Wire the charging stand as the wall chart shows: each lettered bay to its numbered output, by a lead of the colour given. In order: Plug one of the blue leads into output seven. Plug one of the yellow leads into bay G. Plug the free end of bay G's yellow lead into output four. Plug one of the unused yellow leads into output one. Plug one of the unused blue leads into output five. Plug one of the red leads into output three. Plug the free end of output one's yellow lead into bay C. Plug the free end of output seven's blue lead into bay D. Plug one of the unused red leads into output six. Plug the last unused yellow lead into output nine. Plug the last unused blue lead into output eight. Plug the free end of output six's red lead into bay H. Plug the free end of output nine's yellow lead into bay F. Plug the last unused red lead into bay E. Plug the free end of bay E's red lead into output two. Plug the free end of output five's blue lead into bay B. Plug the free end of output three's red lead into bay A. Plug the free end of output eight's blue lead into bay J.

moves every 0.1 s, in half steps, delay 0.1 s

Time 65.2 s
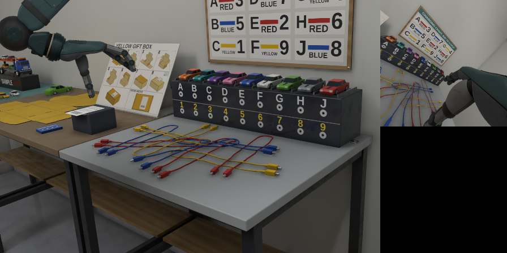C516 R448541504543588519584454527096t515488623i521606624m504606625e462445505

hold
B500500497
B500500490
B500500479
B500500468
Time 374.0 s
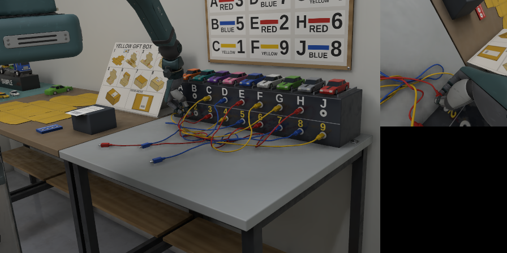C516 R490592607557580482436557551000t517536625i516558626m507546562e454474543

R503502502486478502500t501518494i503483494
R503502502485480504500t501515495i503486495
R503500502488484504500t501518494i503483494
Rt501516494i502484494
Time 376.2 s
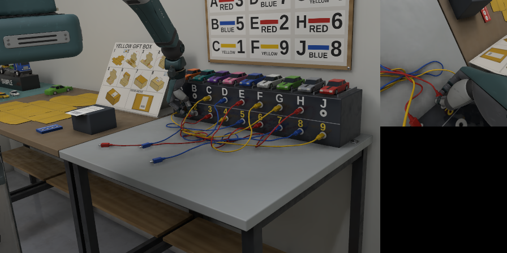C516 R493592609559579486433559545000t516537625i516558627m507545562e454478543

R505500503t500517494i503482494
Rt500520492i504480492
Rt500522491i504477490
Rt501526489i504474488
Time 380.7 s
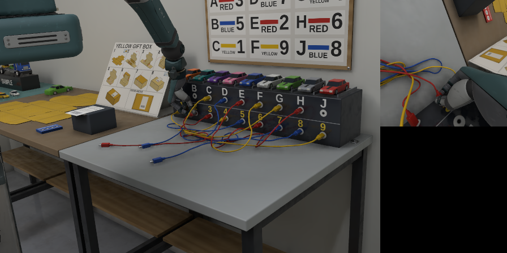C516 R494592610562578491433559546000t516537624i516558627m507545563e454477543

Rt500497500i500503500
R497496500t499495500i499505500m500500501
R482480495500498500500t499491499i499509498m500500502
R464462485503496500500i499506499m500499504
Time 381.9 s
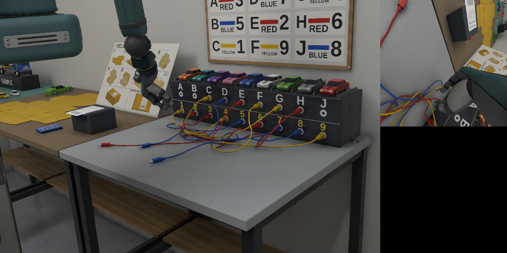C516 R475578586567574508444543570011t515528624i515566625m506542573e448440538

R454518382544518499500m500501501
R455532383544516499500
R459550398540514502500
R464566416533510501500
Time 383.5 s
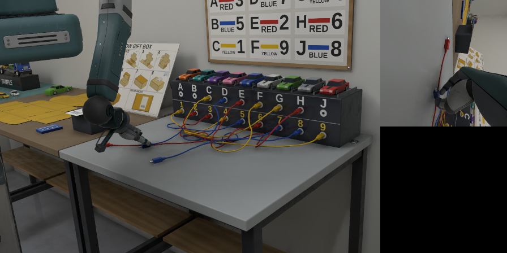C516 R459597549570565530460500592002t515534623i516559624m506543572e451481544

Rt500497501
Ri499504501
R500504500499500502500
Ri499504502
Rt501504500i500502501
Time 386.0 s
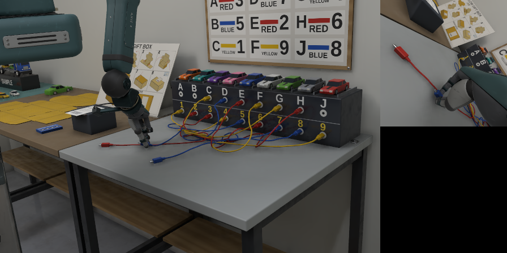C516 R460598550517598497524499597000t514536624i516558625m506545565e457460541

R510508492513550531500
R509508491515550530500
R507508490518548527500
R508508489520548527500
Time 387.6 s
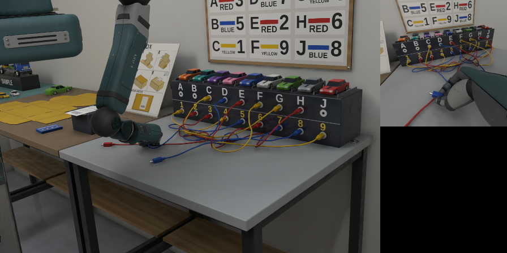C516 R460598548483566573597499523000t516537624i516559626m506545565e464488537

R490502510499496502500t500509497i501489496
R481494521499492502500t501517494i502481493
R474474526500490500500t503525490i505472488
R477450523500492500500t503526489i505473488m500500499
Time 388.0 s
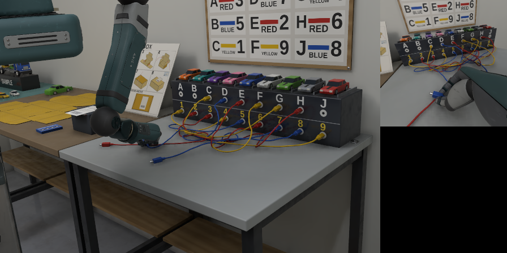C516 R459598550481566573597500525000t514537624i516559626m506545565e462487538

R486430512
R495430504500498500500t504524489m500500498
R499454502
R499482502
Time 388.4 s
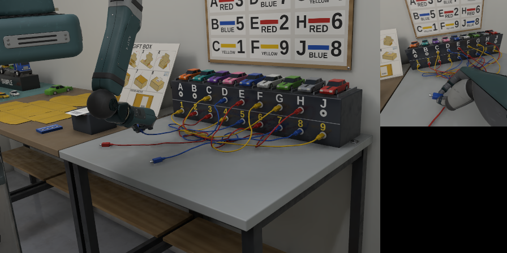C516 R456586553478566572596500529000t512540623i517556625m506545564e460475541

hold
hold
hold
Rt509524490
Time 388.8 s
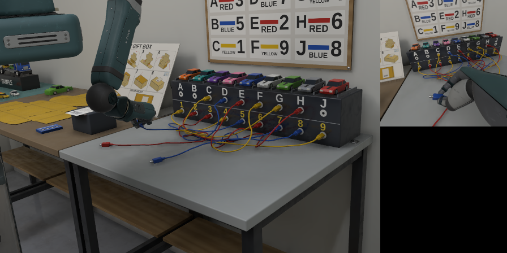C516 R456583553478566572596500529000t510539623i517556625m506545563e459472541

R500498500500500503500
R510492514497508515500
R523482533491516530500t511526489
R531478543488522538500
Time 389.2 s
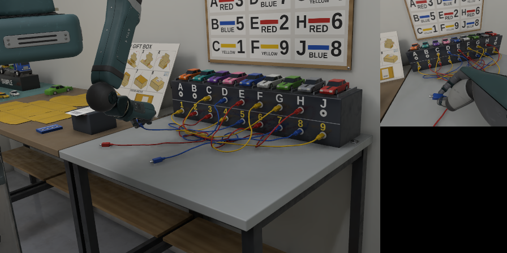C516 R456583554477566572596504527000t510538624i517557625m506545563e459470541

R532474545487526540500
R532476545484528540500
R534476546484528537500
R534480546484530537500
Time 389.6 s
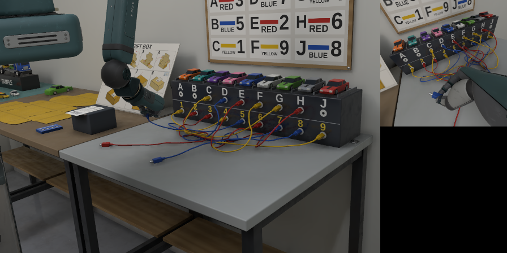C516 R462578563471564571594533509000t515539624i517556625m506545563e458451538

R534482546483530535500
R534486546481532533500t504525489
R535488547480532532500
R536492550478534531500
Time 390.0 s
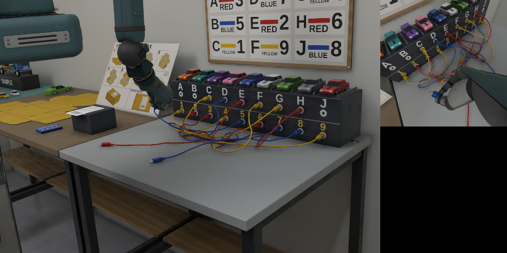C516 R468574573470565570582555485000t516538624i517556625m506545563e456438534

R534494549479534529500
R536496550478536528500
R534498549477536526500
R536500550476536524500
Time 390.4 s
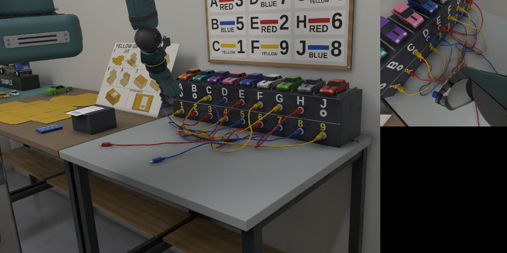C516 R474573582472568568565566461000t515538624i517557626m506545563e455436533

R533500550475536522500
R533500550473538520500
R533502550473538518500
R534504549475534514500
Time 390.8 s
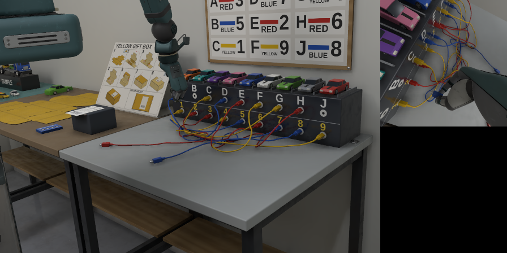C516 R482573593478575562540566436000t515538624i517558626m506545563e456442535

R534508546480528511500
R531510539488518506500
R527512531
R519508518
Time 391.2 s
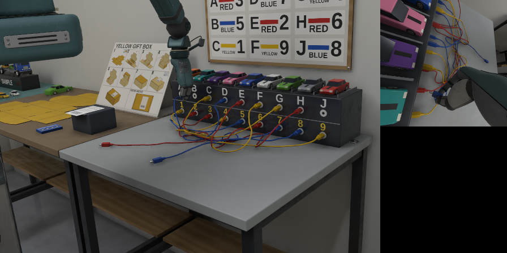C516 R490575603484583554516556419000t515538624i517558626m506545563e459456539

hold
hold
hold
R500500500507490497500t503526488
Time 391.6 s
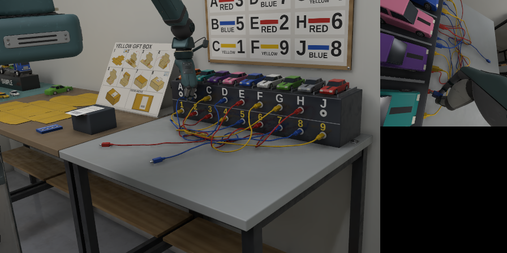C516 R492576605484583554516556418000t515538624i517558626m506545563e459460540

R500502500515480493500
R501502498519474491500
R503500500517472490500
R503502500515472489500
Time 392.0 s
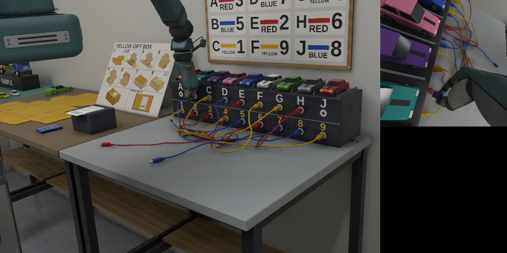C516 R492576606481579558527561426000t514537624i517558626m506545563e459457539

R502502501515474489500
R498500499510484492500
hold
R500500500
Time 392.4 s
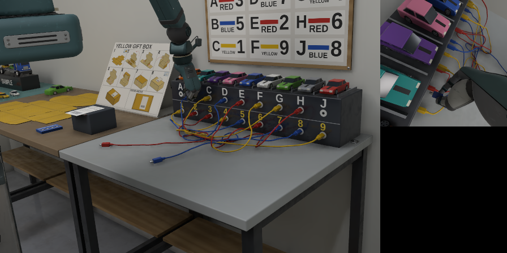C516 R492576606476575562543565438000t514538624i517558626m506545563e460453538

R500502500500500500500
R500500500
R500500500504506498500
R503500500507512497500
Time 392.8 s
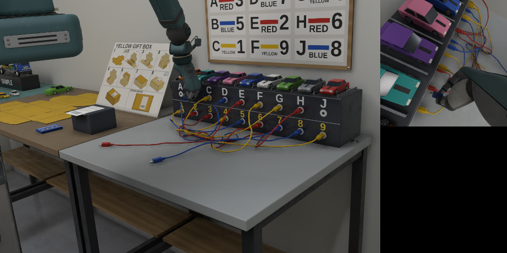C516 R492577606476575562543565438000t514538624i517558626m506545563e460453538

R503502502506510499500
R507500505
R507500507
R509500509
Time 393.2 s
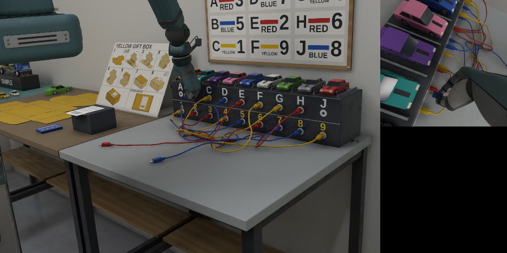C516 R493577606480573566540567438000t514538624i517558626m506545563e460453538

R508498510495506504500
R506496509493512507500
R504496508494510505500
hold
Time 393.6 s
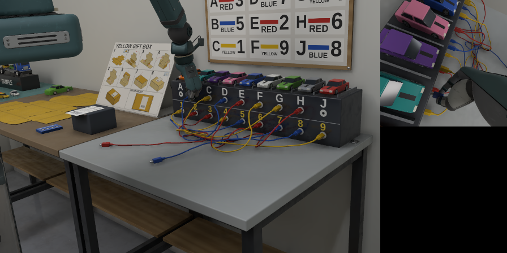C516 R494576608481574564536566434000t512538624i517558626m506545563e460455538

hold
hold
R500500503t506520492i503480491
R499502502503500500500t506516495i502484494
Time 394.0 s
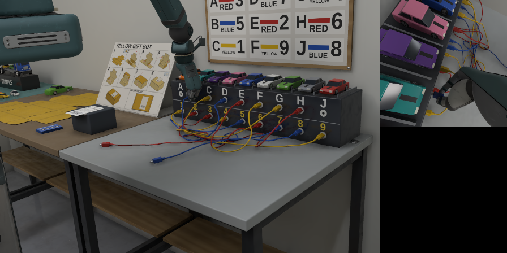C516 R494576608481575563534565433000t512538624i517558626m506545563e460456538

R500504500512502494500t505512496i501487495
R500504497522504489500t504510497i500489496
R500504497528504485500t504509497i500491497
R498504496530506485500t505508498i501492498
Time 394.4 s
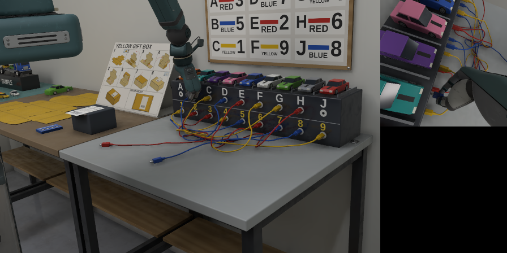C516 R494577608485571569536569437000t513537624i516559626m506545563e460454538

R499504494530506485500t504508498m500500501
R499504494529506486500t504507498i501493498
R501504496529504486500m500500502
R500504497528504488500t503506498m500500502
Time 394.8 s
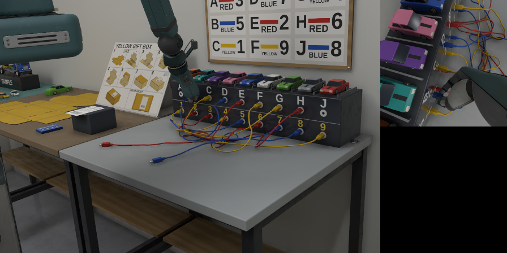C516 R494577607494556583542577451000t514537624i516559626m507545563e459452537

R500504497519504491500t501506499i501493498m500499503
R500502500
Ri501494498
R502500501500500500500t501506498m500500501
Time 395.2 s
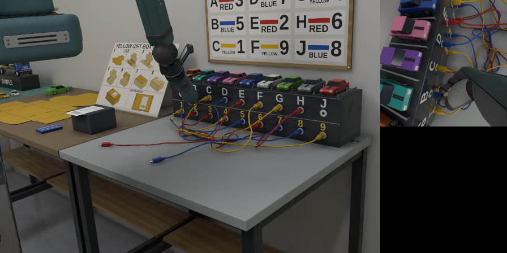C516 R494578607499544590546580461000t514537625i516559626m507544566e459453538

Rt501508497i501491497m500500501
Rt502518493i503480493
R502498501499500502500t504529487i506470486
R502494501491502506500t505534483i507465482m500501498
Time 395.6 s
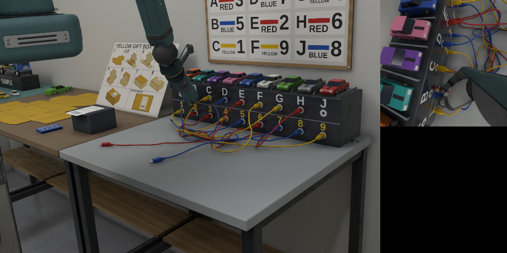C516 R494578607499544590546580461000t514537624i516559626m507544567e459453538

R502492504485504511500m500500497
R504492508480504515500m500500497
R505490511480506515500i507466481m500501498
R508490513481508516500m500501498
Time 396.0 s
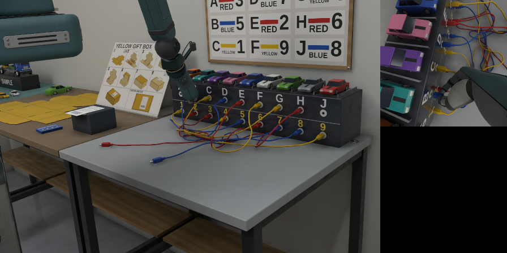C516 R494577607498551586540579454000t513538624i516558626m507544565e459452538

R508492516484512516500
R509492519486512512500
R511494520490512510500
R511494520493508507500
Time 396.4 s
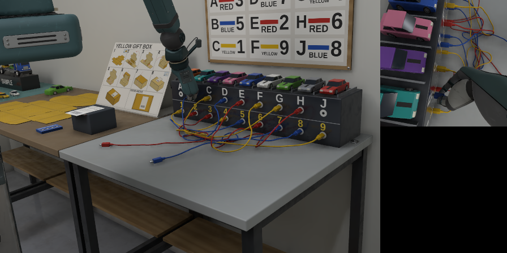C516 R495576609498562578527576440000t511539623i516559626m507545563e459452538

R510496517497506505500
R508496516
Rt511529485
hold
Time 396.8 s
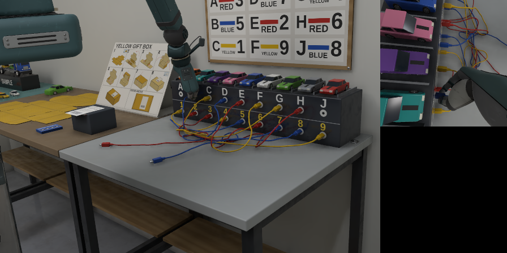C516 R496576610499566575521574436000t509541623i516560626m507545563e459454538

hold
R500500503500500500500t511527487i507466483
R497502498t511525488i506468484
R495502497t511525489i506469485
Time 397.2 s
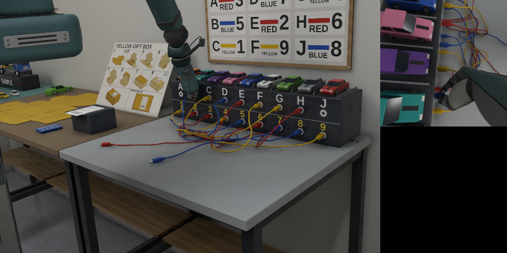C516 R496576610499566575521574436000t510541623i516560626m507545563e459454538

R497502498t510524489i506470486
Ri505471486
Ri505472487
Rt509525489
hold
Rt507519493i503479491
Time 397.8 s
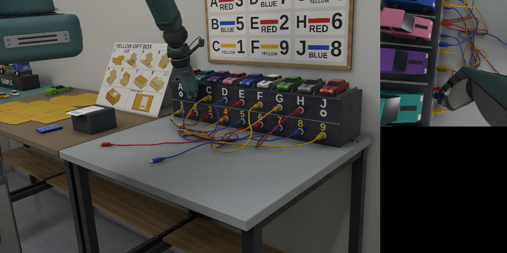C516 R495576610499566576521574436000t511539623i516559626m507545563e459453538

R502500501t502506498i501493498
R502500504t500499500i500501500
Rt500497500i500503500
R498498499t501495500i500505500
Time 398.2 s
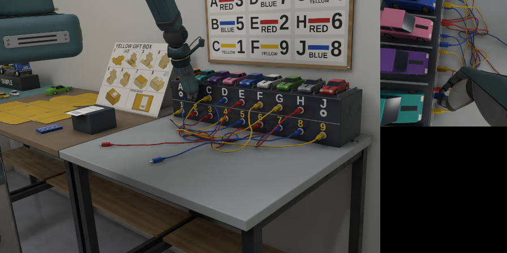C516 R496576610499566575521574436000t510538624i516561626m507545563e459454538

R493488478t503490500i499507499m500498503
R485476458501498498500t503492500m500497505
R471478443502484494500t503495501i499502500m500500506
R458490441501466488500i500499500m500500505
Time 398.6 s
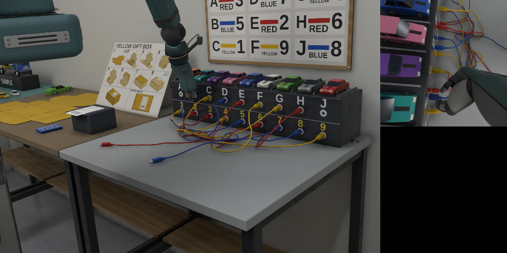C516 R493573604499565576523574437011t513529624i515567625m507543566e459449537

R452500447500450483500
R452504454499444480500t501500500
R452504457499442480500i500499500m500500502
R451504458501442478500
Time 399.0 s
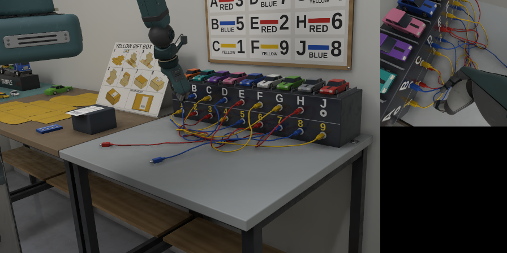C516 R483573594480566572552570450011t515528624i515566626m507543570e457441534

R449504457499442477500m499500502
R448502459499442477500m499500502
R449500462499444477500m500500502
R448500463497444476500m500501502
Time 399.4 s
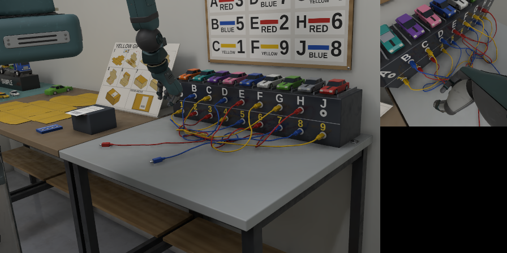C516 R473574584464571560578559477011t515528624i515566626m506543573e455437534

R448498463498442474500
R449498464498444474500
R446500465498444474500
R445500466498444474500
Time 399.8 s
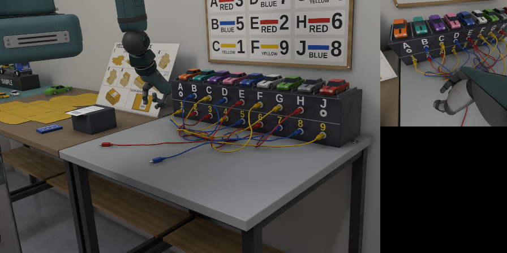C516 R462574576457579543590543511011t515528624i515566626m506544574e452435534

R445500466497444473500
R447500468497446473500
R447506468498446472500
R447512468500446473500
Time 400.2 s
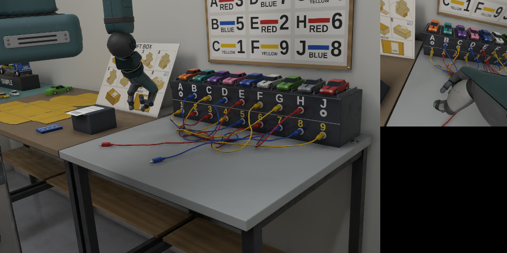C516 R452574568460588524585526545011t515528624i515566626m506544574e448434535

R447518468499444470500
R450524470499446470500
R454532472499446470500
R457540475499448470500
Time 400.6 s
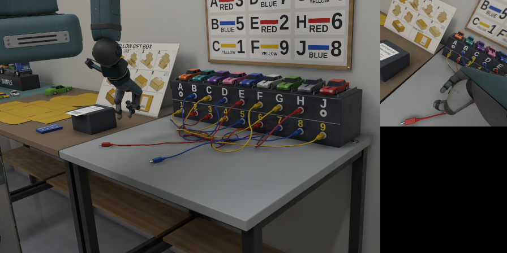C516 R443579561473596510565510575011t515528624i515566626m506544574e444437539

R460546474500452473500
R461548475502458477500
R474532484500474486500
R489514492
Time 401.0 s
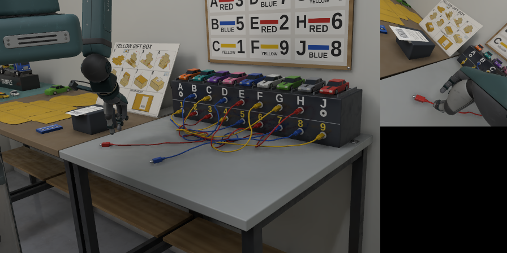C516 R436587556488599504541501591011t515528624i515566626m506544574e439449545

hold
hold
hold
hold
R477512508500492500500t500501500i500499500
